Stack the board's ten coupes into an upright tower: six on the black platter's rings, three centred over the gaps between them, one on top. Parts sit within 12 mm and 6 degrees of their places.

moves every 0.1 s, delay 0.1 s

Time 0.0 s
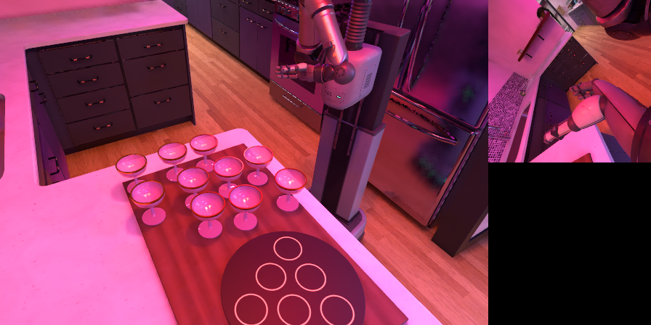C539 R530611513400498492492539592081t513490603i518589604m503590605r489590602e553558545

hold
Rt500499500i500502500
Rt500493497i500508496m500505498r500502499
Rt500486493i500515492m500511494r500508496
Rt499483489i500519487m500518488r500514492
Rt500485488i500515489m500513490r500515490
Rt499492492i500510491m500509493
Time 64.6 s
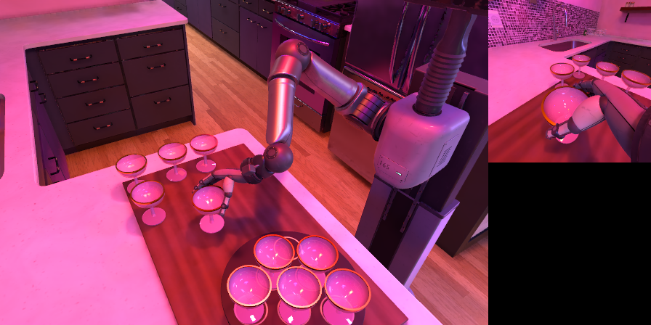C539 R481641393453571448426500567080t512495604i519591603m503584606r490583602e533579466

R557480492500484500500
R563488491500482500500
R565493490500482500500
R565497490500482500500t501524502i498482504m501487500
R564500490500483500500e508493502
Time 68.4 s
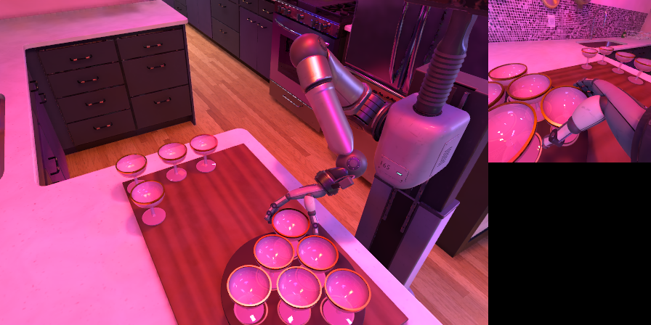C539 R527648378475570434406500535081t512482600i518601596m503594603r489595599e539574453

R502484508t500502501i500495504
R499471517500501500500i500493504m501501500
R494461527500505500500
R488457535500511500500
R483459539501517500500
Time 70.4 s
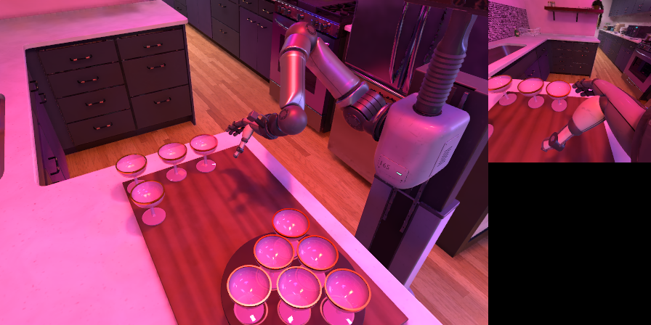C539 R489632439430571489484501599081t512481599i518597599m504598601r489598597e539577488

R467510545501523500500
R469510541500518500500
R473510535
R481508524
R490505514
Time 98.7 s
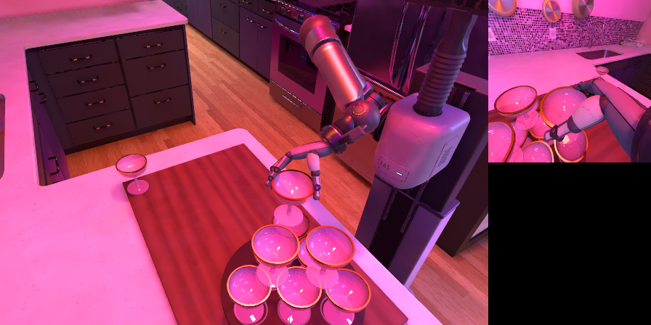C539 R525614372475571434406500535081t513491603i518590604m502580606r490576602e546567466

R505501494
Rt499531503m503484498
hold
hold
R501503493
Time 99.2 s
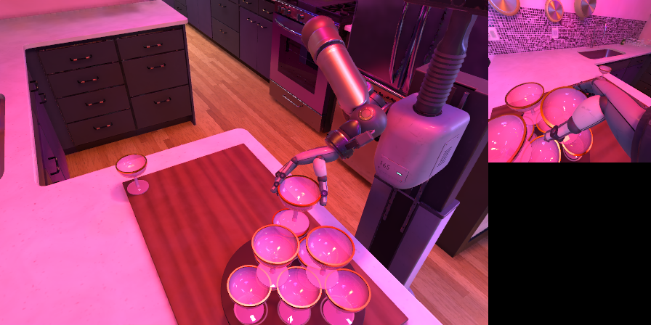C539 R527615370476571434406500535081t513491603i518590604m502580606r490576602e547566462

R500506487
R500511484
R500514485
R501515489
R501514493
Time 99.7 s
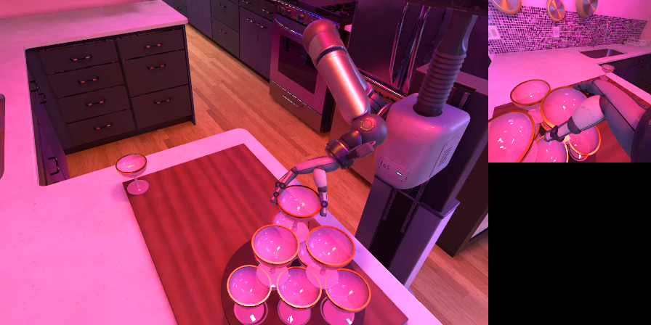C539 R527618365475571434406500535081t513491603i518590604m503580606r490576602e546567457

R501512497t498530503
R501510499
R501508500
R501506500t500523504i498483504m502487499
Rt500508502i499494502m501496500
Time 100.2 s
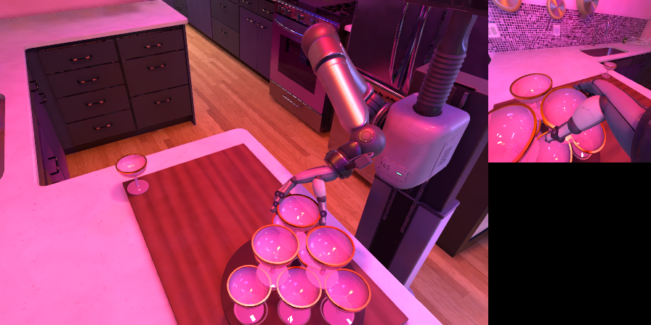C539 R527623364476571434406500535081t511491603i518590604m503580606r490576602e546568454

R501500500t501500500i500501500m500501500r500501500
Rt501499499i500502499m500502500r500503500
Rt500498499i500503498m500503500r500504500
Rt499497498i499504497m500504500r500505500
Ri499506496
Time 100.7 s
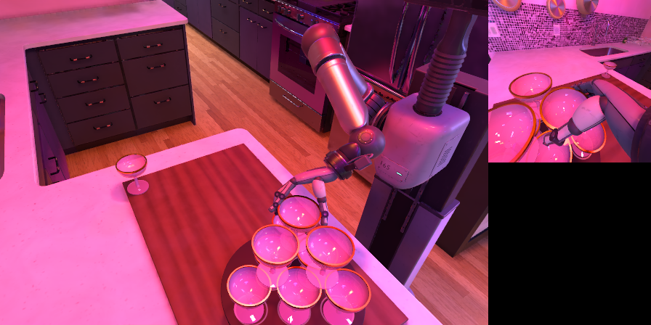C539 R527624364476571434406500535081t512486601i518593602m502583606r490579602e546568454

Ri499506496
Ri500505496
R501494503t501501500i500502498m500506498r500506500
R500486508t501501501i501500500m501509497r500513497
R493477517500501500500m501508497r500513497
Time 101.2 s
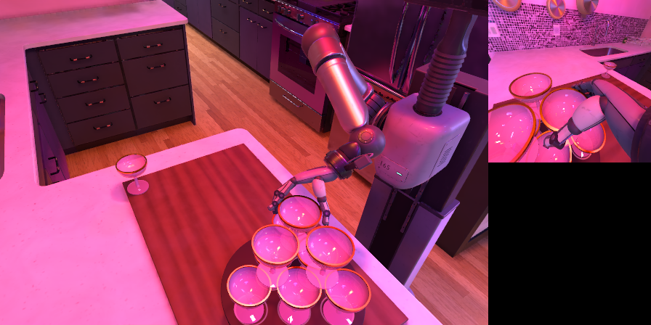C539 R527622365476571434406500535081t512485600i517595602m502590605r490587602e546568455

R481471527t501499500
R468473536499504500500
R456480540499506501500
R449489541499508501500t500497498i500503497m500504498r500503498
R446496539499509501500t500497498i500503497
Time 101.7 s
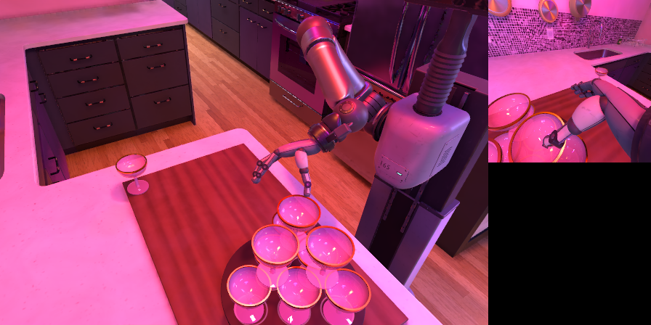C539 R516613377472570434408500539081t512484600i518594602m503594603r490595600e544568468

R444501539499510501500i500503497m500503498r500503498
R444505538499511501500
R444508538499511501500
R444511538499510501500
R444513538499510502500e487522522
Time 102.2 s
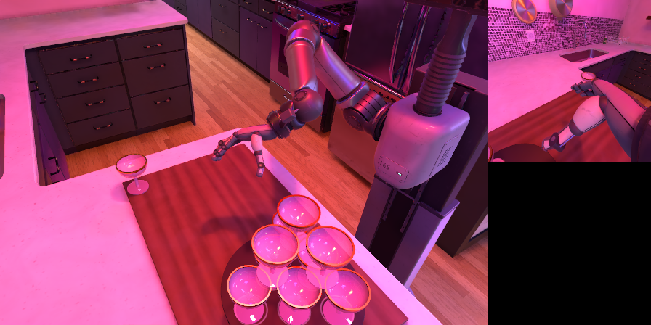C539 R493614393463569438414500551081t512482599i518594602m503598601r489598597e540574481

R444515538499510502500
R445516537499510501500
R445517537499510501500
R446518537499510501500
R445518537499510502500
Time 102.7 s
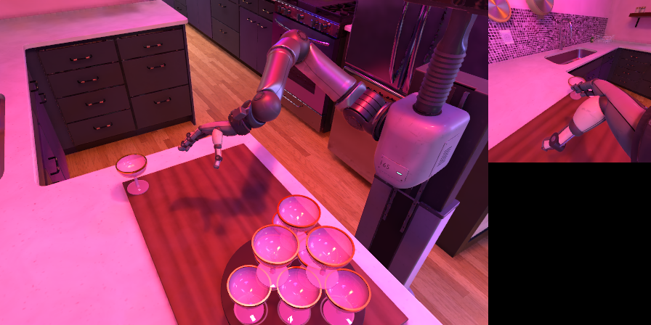C539 R469621409454567442422500562081t512482599i518594602m503598601r489598597e535583489

R445518537499510502500
R445518537499511501500
R446518537499511501500
R446518537499510501500
R446518536499509502500i500503498
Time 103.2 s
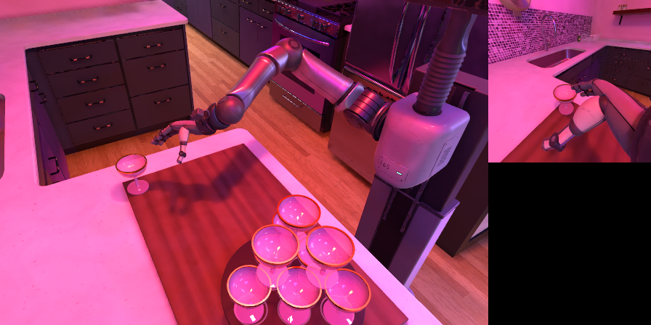C539 R446628425445566448432500573081t512482599i518595602m503598601r489598597e531589490

R448518534499508502500i500503498
R454517529499507501500i500503498
R463515522
R475510514
R486505508
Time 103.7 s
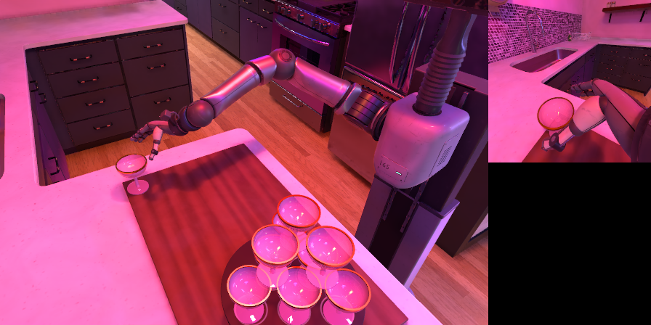C539 R426636437440565453439500579081t512482599i518594602m503598601r489598597e527595485

R495501503
hold
hold
hold
R495512494
R489525489
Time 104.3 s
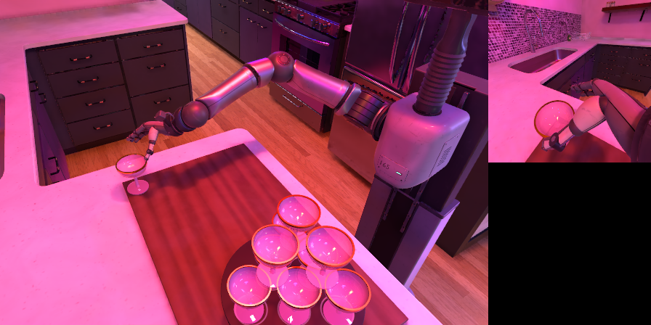C539 R424637438439564453439500579081t512482599i518594602m503598601r489598597e525597483

R486533486
R487532487
R491524490
R495516494t500503502i500495502m500496503r500496503
R498509497t500504502i500490503m500495503r500495503
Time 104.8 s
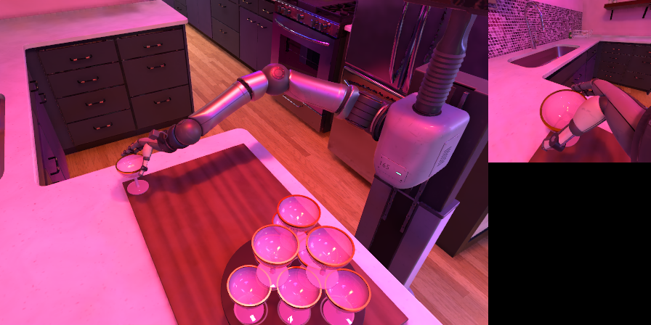C539 R419649434440564453439500579081t512482599i518595602m503598601r489598597e522602475

Rt500504502i500495502m500495503r500495503
Rt500499499m500494502r500494503
Rm500494502r500495502
Rr500495501
Rm500496501r500495500
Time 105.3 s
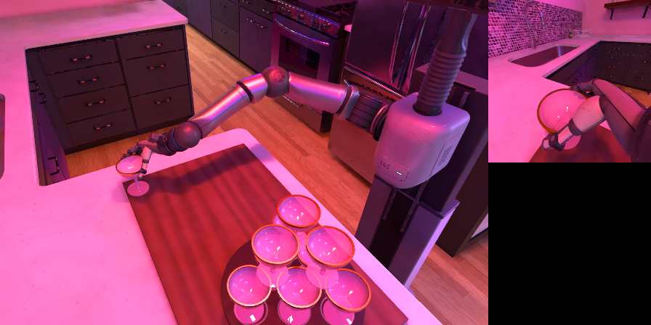C539 R418650434439564453439500579081t513482599i519589604m503589605r490590602e521603473

R501501499t500499500m500494500r500494500
Rr500494500
Rm500495500r500494500
Rm500495500r500494500
Rm500495500r500494500
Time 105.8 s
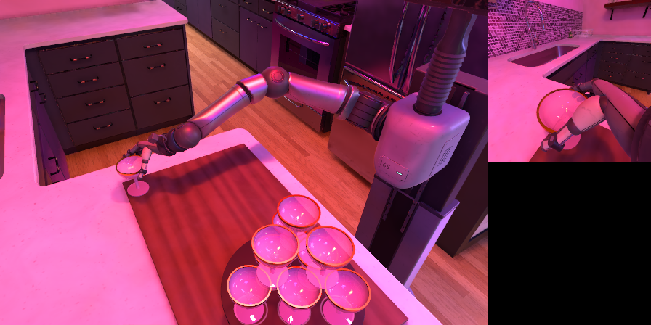C539 R418650433439564453439500579081t513481599i518589604m503582605r490581602e521603473

Rm500495500r500494500
Rm500495500r500494500
Rm500495500r500494500
Rm500495500r500494500
Rt499512504i499494502m500498500r500504500
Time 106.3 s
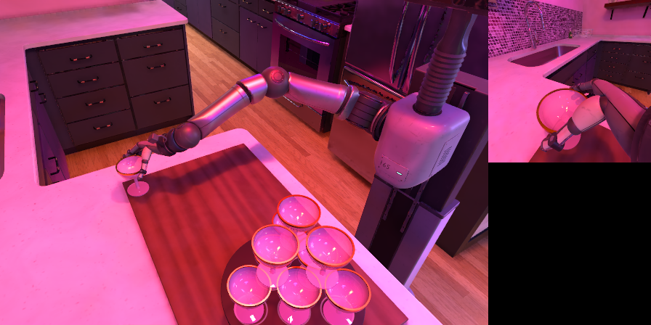C539 R418650433439564453439500579081t514481599i518589604m503576605r490571602e521603473

Rt499523506i499487503m500495500
Rt499532506i499482504m500492499
R502494499t499527504i499482503m500490498
R504484498t499523503i499479503m501486498r500499500
R511471492500499500500
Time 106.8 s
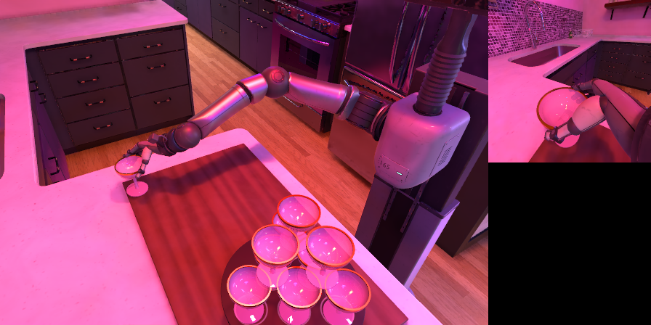C539 R418650433440564453439500579077t513493603i519588605m502577605r490577602e521603473

R522459484500497501500
R534454476500495501500e511476517
R543454470500493500500
R548457465500492500500
R552461463500492500500
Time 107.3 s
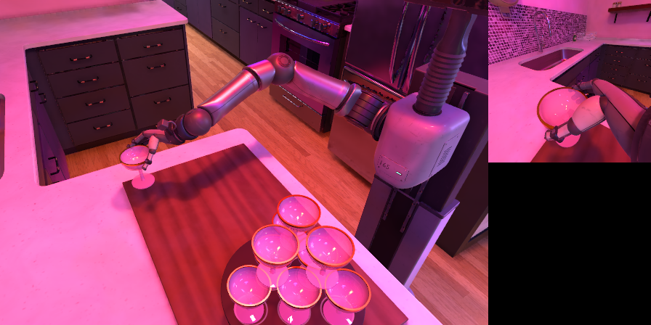C539 R431633424443564449434500575077t513492603i519586605m502577605r490576602e526593479

R554463461500491500500
R555465461500491500500
R555466460500491500500t499520502i497479503
R554467460500491500500
R554467460500491500500
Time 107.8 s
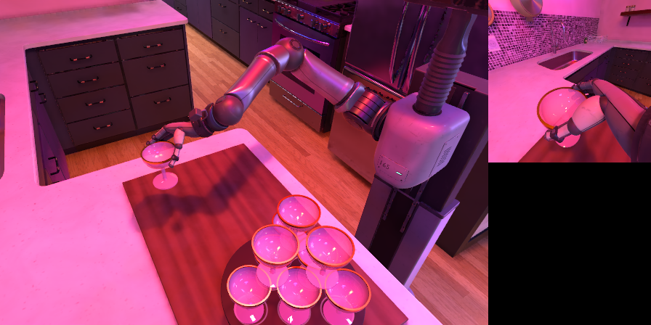C539 R452619408449564443425500566077t513492603i518586605m502577605r490576602e531584481

R554467460500491500500
R555467461500491500500t498519502i498480503
R555468460500491500500
R555469460500491500500
R555469460500492500500i498479503
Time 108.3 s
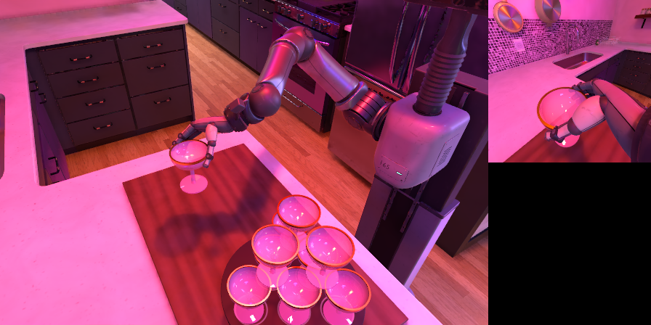C539 R472607393456564437418500558077t513492603i518586605m502577605r490576602e536577478

R556471459500491500500
R557472459500491500500
R557474459500491500500
R557475459500491500500
R558477458500491500500t498518502m502485499
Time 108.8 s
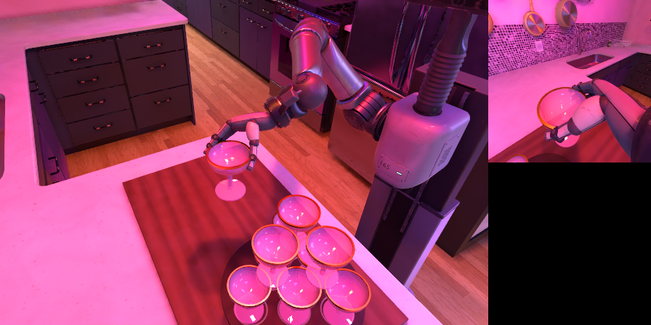C539 R494596376463564432412500548077t513492603i518586605m502577605r490576602e542569470

R558480457500491500500
R558484457500492500500
R557488458500492500500
R551494463500494500500t498517502i499478503
R542500470
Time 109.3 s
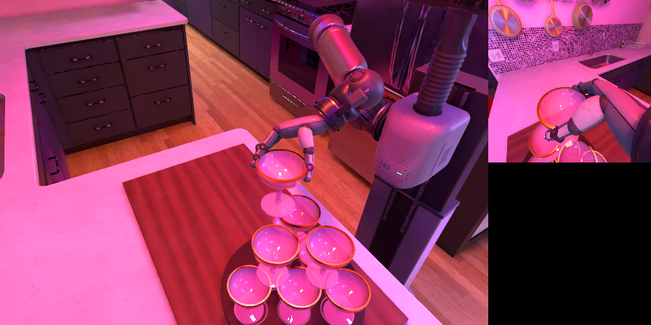C539 R519589357472564429407500536077t513492603i518586605m502577606r490576602e552563455

R529503480
R516503489
R507501495
hold
hold
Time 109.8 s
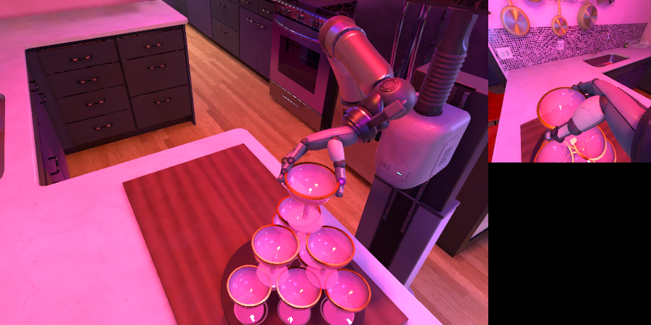C539 R527590352473564428406500535077t513492603i519586605m503577606r490576602e555563450

hold
R501507500
R500514501
R500519501i497477503m502485498
R500518500
R501516500
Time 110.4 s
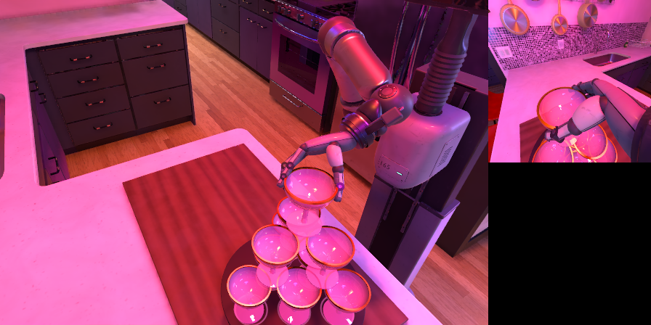C539 R526594352473564428406500535077t513492603i519586605m503577606r490576602e554563450

R501513500
R501509500i498478503
R501506500t499513502i499483503m502489499
Rt500504501i499494502m501496500
R501500500t500499500i500501500m500501500r500501500
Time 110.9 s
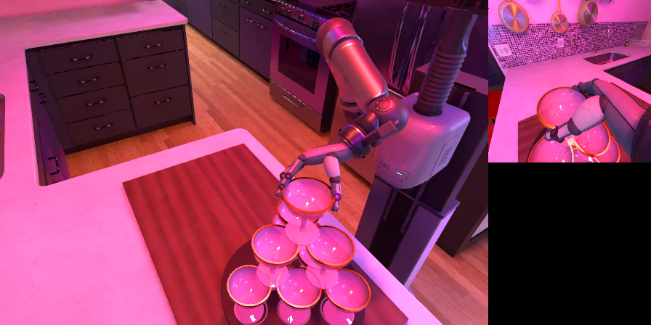C539 R526599352473564428406500535078t513492603i518586605m503577606r490576602e553564449

Rt500498500i500501500m500502500r500503500
Rt499497500i499499500m500502500r500504500
Rt500497500i499500500m500503500r500505500
Rt500495497i499508495m501517496r500517497
Rt500497498i499510494
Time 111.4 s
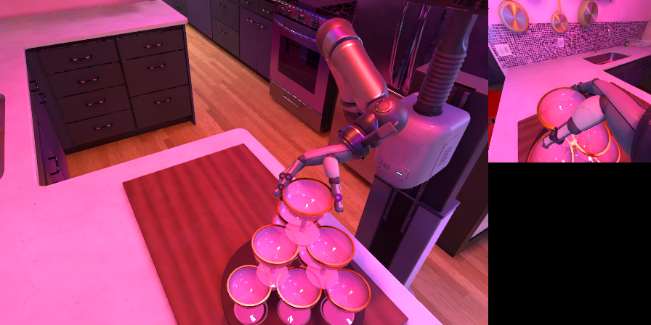C539 R526599352473564428406500535081t512484601i518591603m502581606r490579602e553564449

Ri500510493m501511497
Rt500501500i500504497
Rt500503501i501499500
R501500500
hold
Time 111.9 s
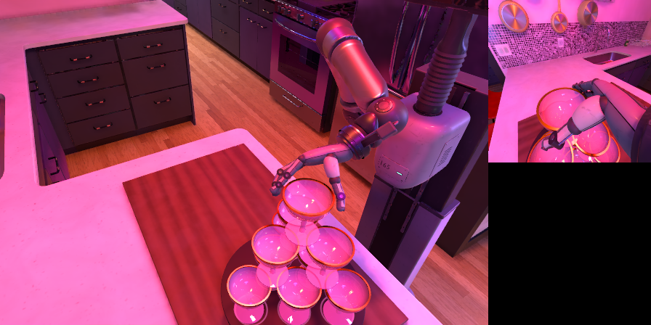C539 R526599352473564428406500535081t513483600i517597601m503595603r490595599e553564449

hold
R503491507t500495498i500505496m500507495r500508496
R506481516t498488493i500514490m500513490r500515489
R512472530t499486489i500516488r500514490
R517469543m500509493e495496541
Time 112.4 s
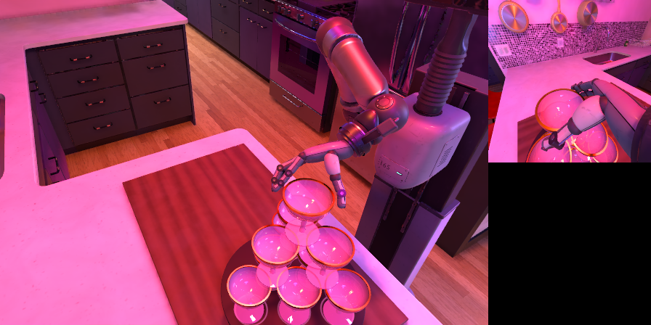C539 R527596355473564428406500535081t512479598i518600599m503603597r490604593e554562454

R521474554t501491492i500507493m500505496r500504497e485505548
R522481559i500503496e479511550
R520488555e479515544
R517493546e484513535
R511497529
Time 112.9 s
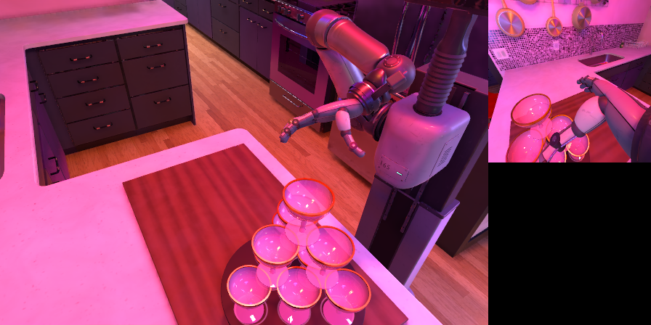C539 R535587376473564428406500535081t513469589i518610590m503610591r490611588e548566472

R506499514
hold
R502500500
hold
hold
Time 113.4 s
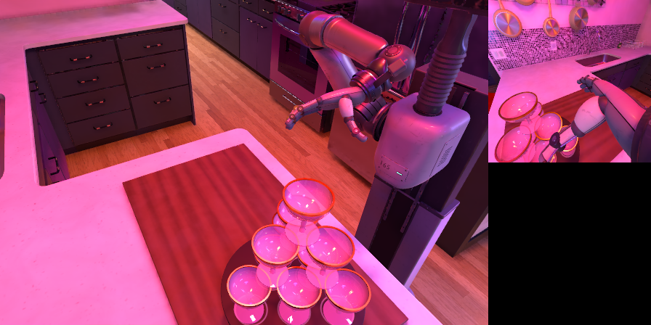C539 R537587381473564428406500535081t513469589i518610590m503610591r490611588e546567475

hold
hold
hold
hold
hold
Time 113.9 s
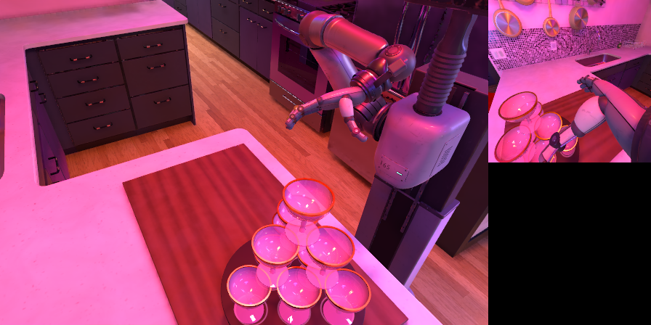C539 R537587381473564428406500535081t513469589i518610590m503610591r490611588e547567475

hold
hold
hold
hold
hold
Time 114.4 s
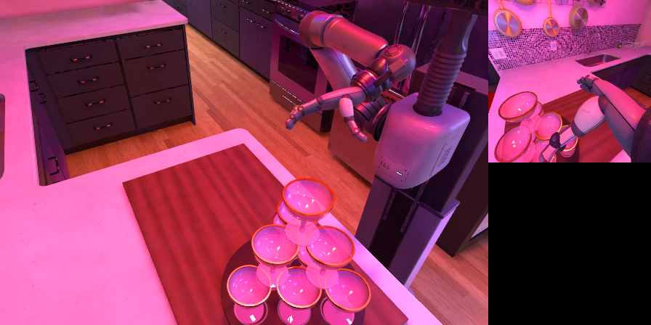C539 R537587381473564428406500535081t513469589i518610590m503610591r490611588e547567475

done
